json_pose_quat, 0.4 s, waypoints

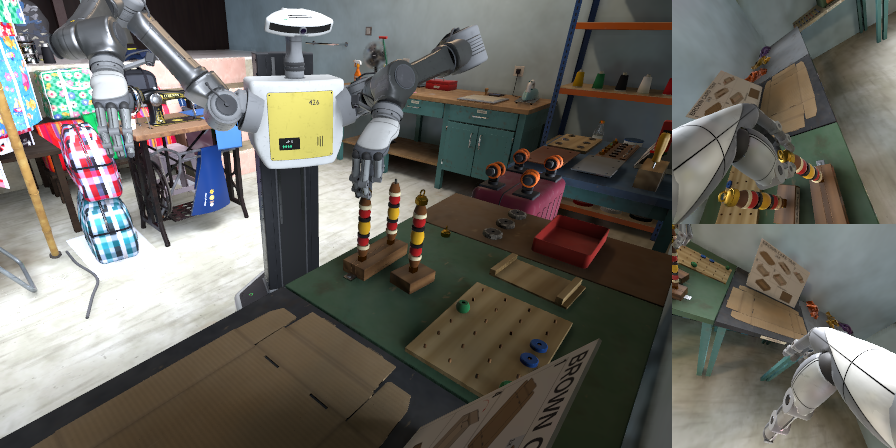R 424 -473 1079, 0 0 -100, 100 0 0, 104, tips 9 -10 133, 25 112 135, 7 113 135, -11 113 131. L 658 -13 1002, 0 1 -100, -71 70 0, 14, tips 16 -34 133, 27 -64 136, 5 -66 135, -12 -47 60. Base. Camera 1362 -345 1305, -84 32 -44, 35 94 1
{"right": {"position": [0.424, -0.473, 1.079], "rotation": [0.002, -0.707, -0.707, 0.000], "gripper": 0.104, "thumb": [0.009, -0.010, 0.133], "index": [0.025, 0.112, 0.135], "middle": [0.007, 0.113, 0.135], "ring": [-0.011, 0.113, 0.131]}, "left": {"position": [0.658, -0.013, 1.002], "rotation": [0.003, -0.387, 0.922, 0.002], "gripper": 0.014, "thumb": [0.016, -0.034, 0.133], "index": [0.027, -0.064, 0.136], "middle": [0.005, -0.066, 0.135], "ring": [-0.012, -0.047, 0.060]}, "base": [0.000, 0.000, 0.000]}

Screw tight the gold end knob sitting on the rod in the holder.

{"right": {"rotation": [0.002, -0.707, -0.707, 0.001]}, "left": {"rotation": [-0.001, -0.249, 0.968, 0.003], "gripper": 0.000, "thumb": [0.019, -0.063, 0.121], "index": [0.022, -0.047, 0.129], "middle": [0.006, -0.051, 0.128]}}
